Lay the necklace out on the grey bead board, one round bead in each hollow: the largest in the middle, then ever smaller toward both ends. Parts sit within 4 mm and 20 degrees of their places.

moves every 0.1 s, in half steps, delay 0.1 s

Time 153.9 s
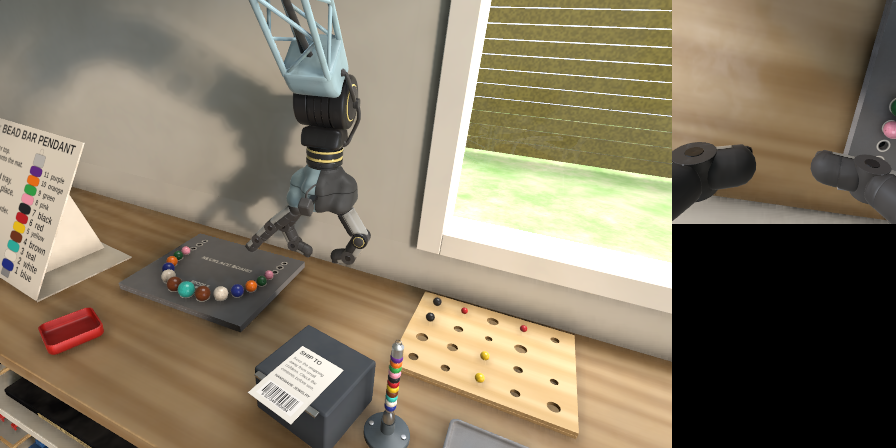C526 R500596410500600500405500532035t500470658i530624657m500528660r470625657e472450328

R602510460
R603512463
R603514463499498497500
R601514466
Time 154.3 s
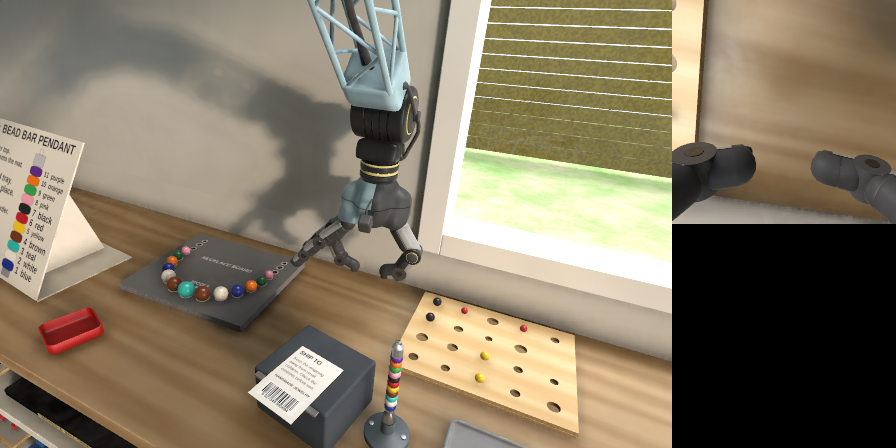C526 R524598401499600500405499530035t500470658i530624657m500528660r470625657e483454322

R593516468500498500500
R581514472
R566512477
R546508486501500498500
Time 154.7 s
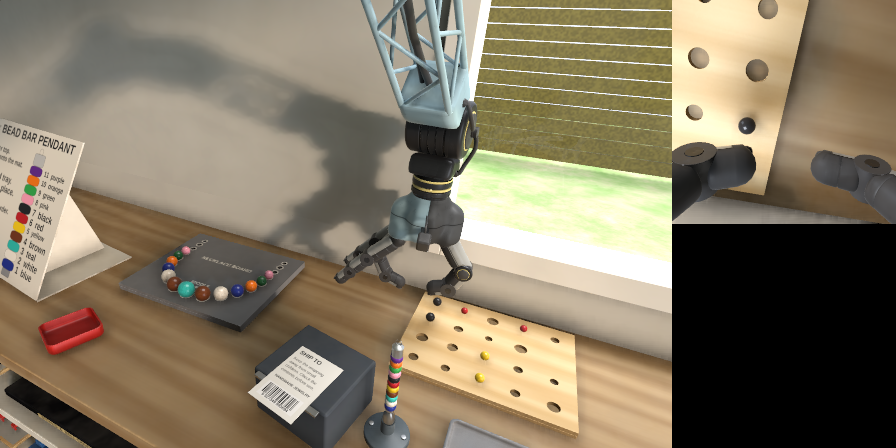C526 R543601395499600500404499529035t500470658i530624657m500528660r470625657e494460317

R530506490
R515502495
hold
hold
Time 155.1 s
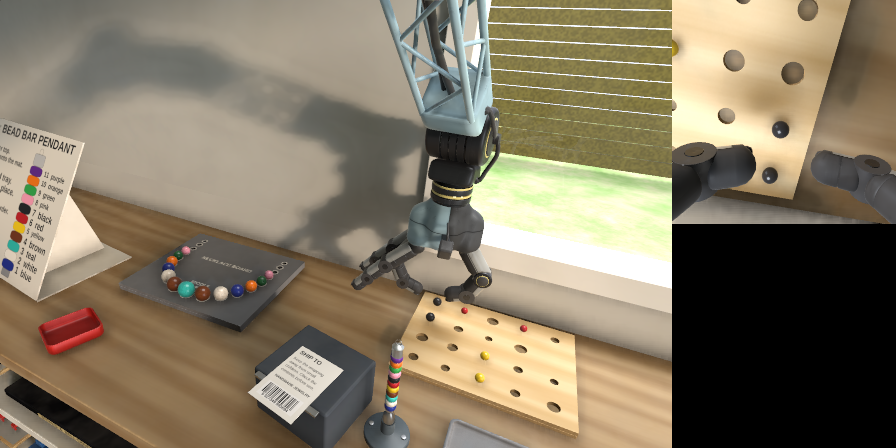C526 R548602393500600500404500529035t500470658i530624657m500528660r470625657e497463315

hold
R500514500t500502500m500498500
R500528500t500505500m500495500
R500540500m500495500
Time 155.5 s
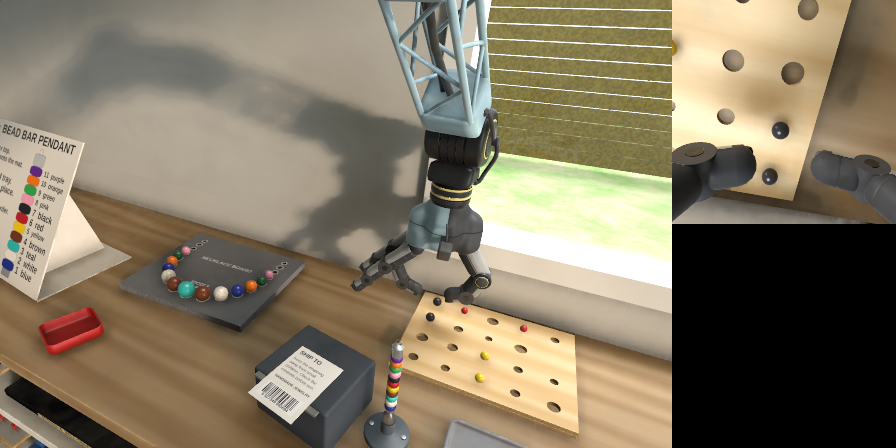C526 R548604393500600500404500529034t500470658i530624657m500527660r470625657e497463316

R502542501t500504500m500495500
R501540498t500503500m500495500
R503532499t500503500m500495500
R500522500t500503500m500495500
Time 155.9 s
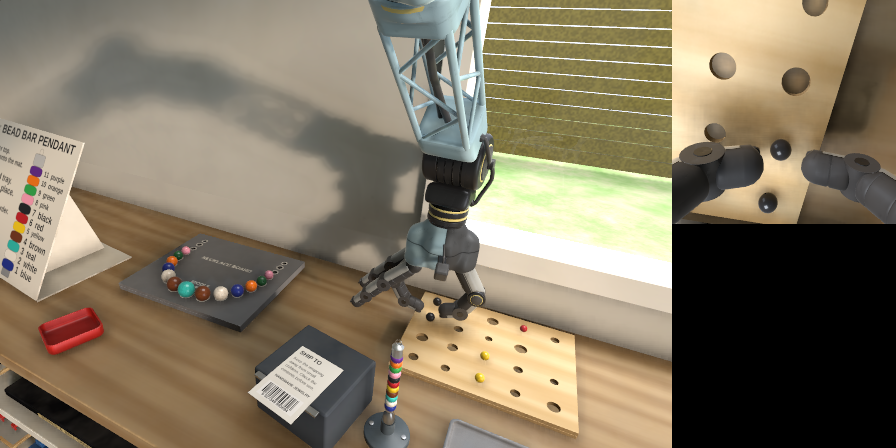C526 R548611393500600500404500529024t500474658i530624657m500522660r470625657e499469317

R500514500t500504500m500495500
Rt500504500m500495500
Rt500504499m500495499
Rt500505499m500495499
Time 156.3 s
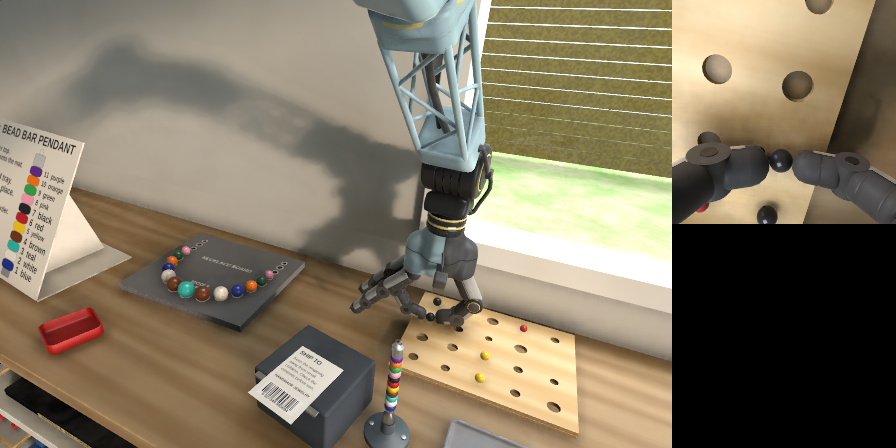C526 R548615393500600500404500529014t500479659i530624657m500515660r470625657e499471318

Rt500500499m500499499
Rt500501498i500497503m500497498r500497503
Ri500493506r500495505
Rt500502499i500493506m500496499r500494505
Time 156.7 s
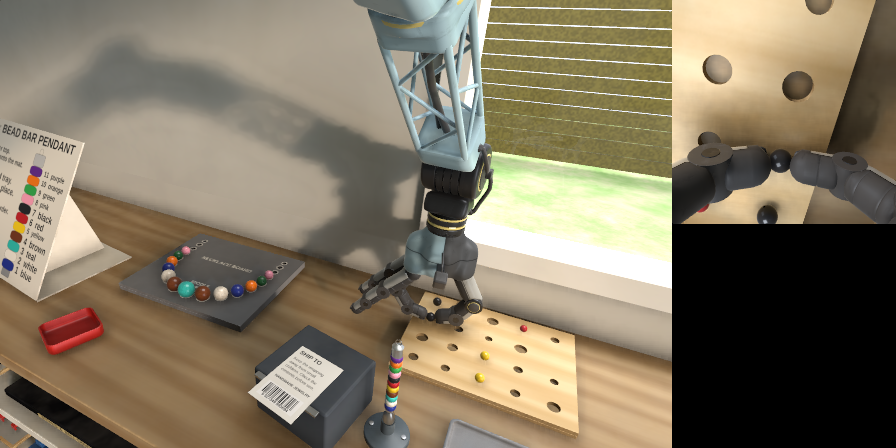C526 R548615393500600500404500529012t500479658i530624657m500514660r470624657e499471318

hold
R500494500i500495504r500496503
R500488500r500495503
R500480500
